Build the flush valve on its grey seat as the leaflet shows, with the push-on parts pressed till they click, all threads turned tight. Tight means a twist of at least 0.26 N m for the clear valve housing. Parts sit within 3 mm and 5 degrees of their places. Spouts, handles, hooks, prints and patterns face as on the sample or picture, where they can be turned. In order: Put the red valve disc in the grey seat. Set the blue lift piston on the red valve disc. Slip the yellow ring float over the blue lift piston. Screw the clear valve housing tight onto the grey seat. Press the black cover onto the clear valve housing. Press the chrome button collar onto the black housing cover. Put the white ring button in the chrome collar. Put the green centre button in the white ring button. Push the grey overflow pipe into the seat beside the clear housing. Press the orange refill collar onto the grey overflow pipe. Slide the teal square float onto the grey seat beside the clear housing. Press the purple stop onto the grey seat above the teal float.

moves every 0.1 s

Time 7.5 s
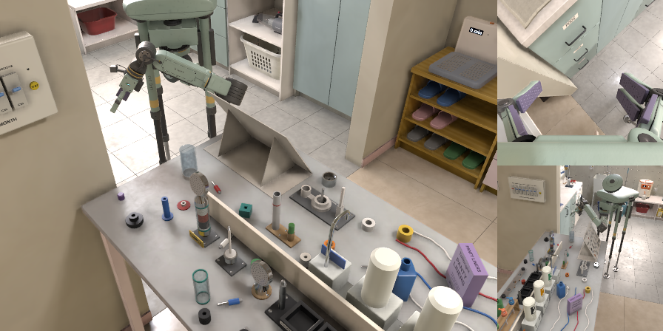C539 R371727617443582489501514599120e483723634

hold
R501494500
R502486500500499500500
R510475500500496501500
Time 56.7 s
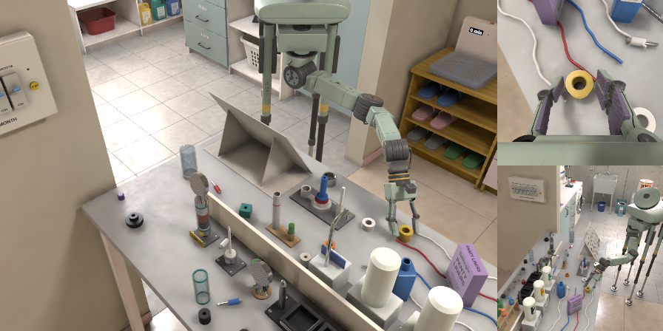C539 R619759483510574434401500486052e613730612

hold
hold
hold
hold
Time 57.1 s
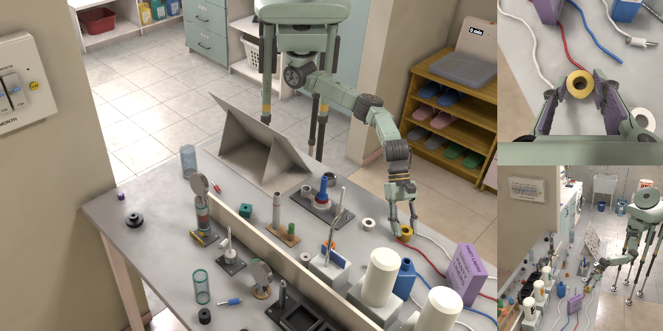C539 R619759483510574434401500486043e613730612

R500500500500500500504
hold
hold
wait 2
R500491500
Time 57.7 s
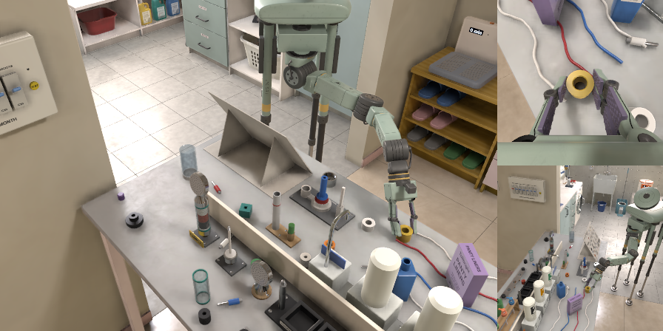C539 R619759483510574434401500486042e613730612

R499480501
R495465503
R490456506500501500500
R482452510e501481502
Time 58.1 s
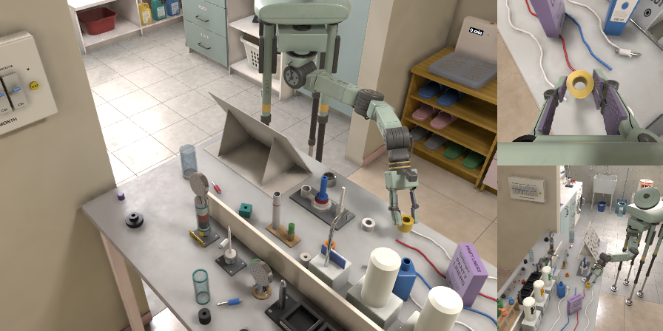C539 R617745484509574434401500486042e613723612

R476455514500501500500
R469461517500502500500
R464467520
R460471522500502500500
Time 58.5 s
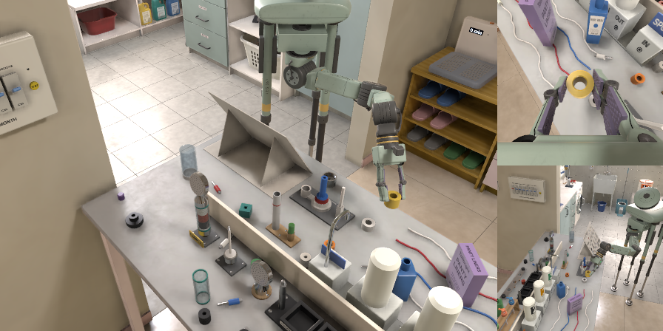C539 R604727492508574433401500488042e615716615

R459477523501503500500
R456481524501503501500
R455485525500503501500
R454489526
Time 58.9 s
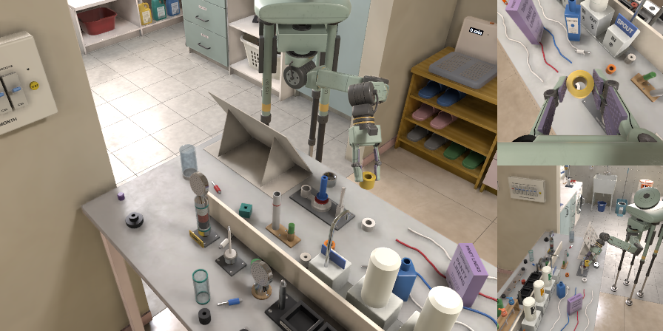C539 R585719502505574433400500492042e617712618

R453493526501502500500
R452498526501503500500
R455504524501503501500
R464512520501502501500
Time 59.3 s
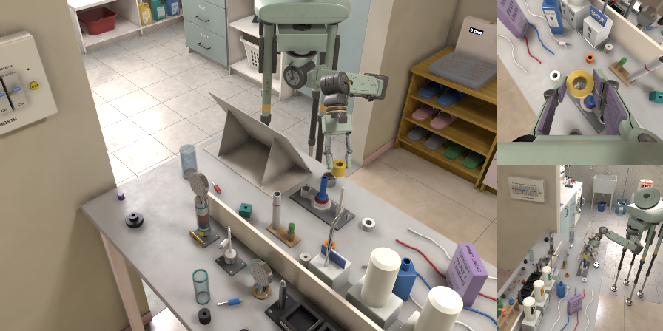C539 R566717514503574433400500495042e617710618

R475518513501502500500
R488518506
R496515502
R500509500500500501500
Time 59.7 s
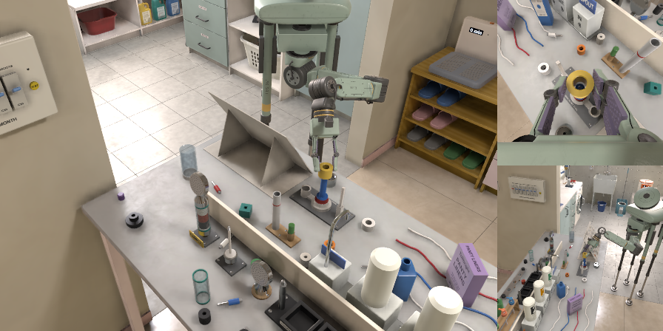C539 R559724517502574433400501497042e617713617

hold
hold
hold
R500503500
R500505500500500499500
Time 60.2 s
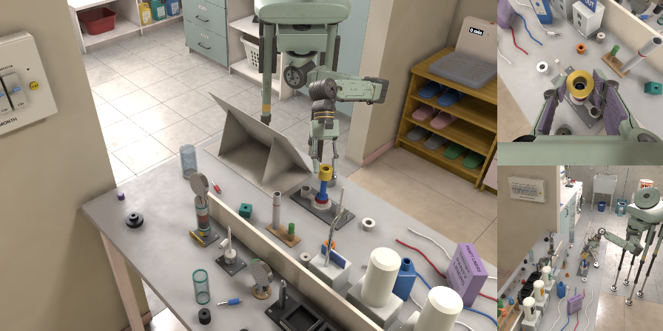C539 R559725517502574433400500497042e618713618

R501507500
R500506500
hold
R500501500
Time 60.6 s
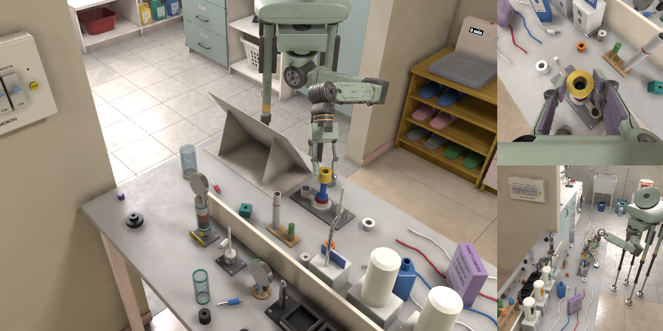C539 R559728517503574433400501497042e618714618

hold
hold
R500508500
R500517500
R501526499
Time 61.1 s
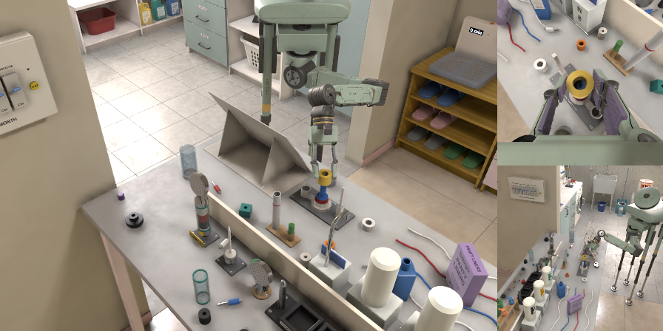C539 R559731517503574433400501497042e619716618

R501530499
R500529500
R499524501e503516502
R500516500e502513501
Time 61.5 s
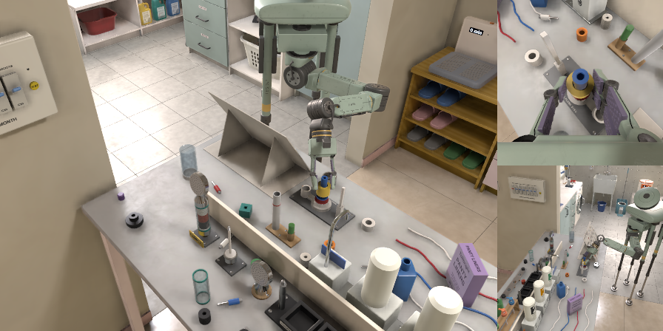C539 R559744517503574433400501497042e620723619

R500509500
R500504500
R500502500
R500502500500500500500
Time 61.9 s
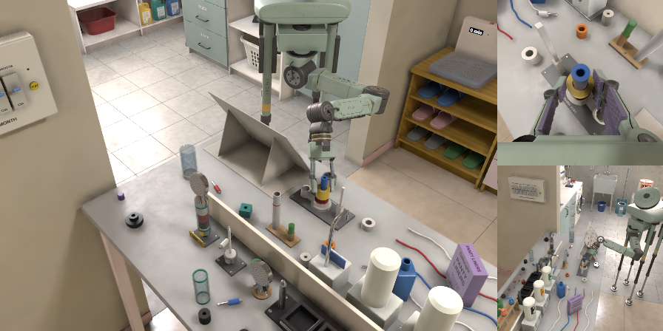C539 R559746517502574433400501497042e620725619

hold
R500502500500500500513
R500501500
R500500500
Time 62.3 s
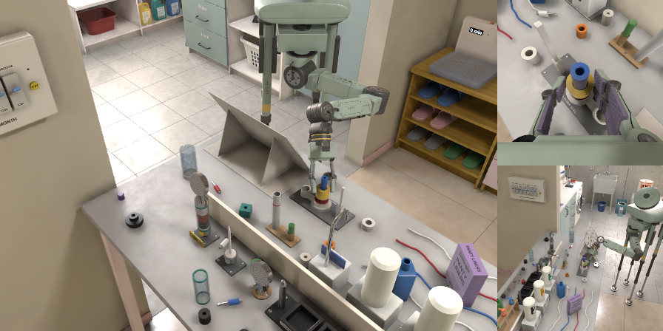C539 R559746517502574433400501497051e621725619

hold
hold
hold
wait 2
R500493506
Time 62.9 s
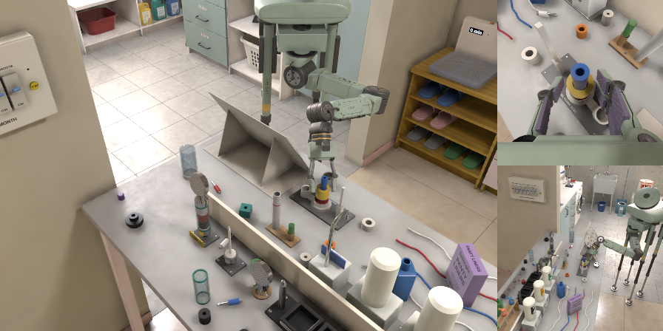C539 R559746518502574433400501497056e621725619

R500485511
R499477511
R499471508500500501522
R497460503502499502500
